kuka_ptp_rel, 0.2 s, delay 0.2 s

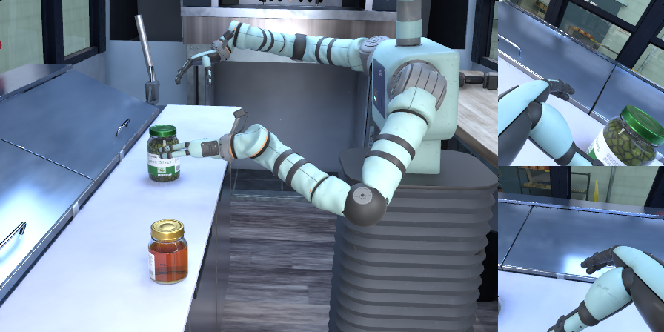R joints 76 61 -53 98 82 -64 104, 610 -129 1128, 16 62 -77, 97 -24 0, 81, tips 12 -10 103, 18 89 104, 4 89 105. L joints 27 42 -22 111 18 -50 136, 593 195 1024, 64 -72 -28, -75 -66 0, 81, tips 13 24 95, 18 -103 96, 4 -104 96. Torso joints 272. Camera 377 1508 1434, 4 -94 -33, -100 -5 2

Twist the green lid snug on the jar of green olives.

R: PTP_REL {A1 0.02, A2 0.02, A3 0.00, A4 0.08, A5 -0.02, A6 -0.04, A7 0.09}
L: PTP_REL {A1 7.00, A2 8.21, A3 -1.10, A4 1.06, A5 17.29, A6 -10.38, A7 -3.70}
L: GRIP(80.4)
